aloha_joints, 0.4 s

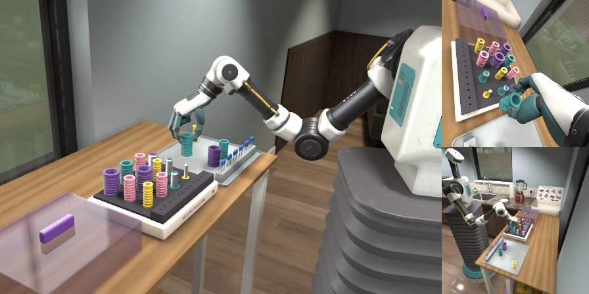R joints 27 18 103 33 -94 -16, 535 -277 150, 0 0 -100, 90 43 0, 28, tips 15 26 124, 24 69 125, 6 68 125, -10 42 56, -22 42 51. Torso joints 459. Base. Camera 352 794 601, 7 -91 -40, -99 -11 7
[0.475, 0.316, 1.798, 0.569, -1.640, -0.275, 0.29, 0.015, 0.026, 0.124, 0.024, 0.069, 0.125, 0.006, 0.068, 0.125, -0.010, 0.042, 0.056, -0.022, 0.042, 0.051, 0.459, 0.000, 0.000, 0.000]

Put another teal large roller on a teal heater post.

[0.554, 0.011, 1.802, 0.297, -1.757, -0.338, 0.14, 0.015, 0.037, 0.121, 0.024, 0.066, 0.124, 0.006, 0.062, 0.123, -0.010, 0.044, 0.055, -0.022, 0.042, 0.051, 0.459, 0.000, 0.000, 0.000]
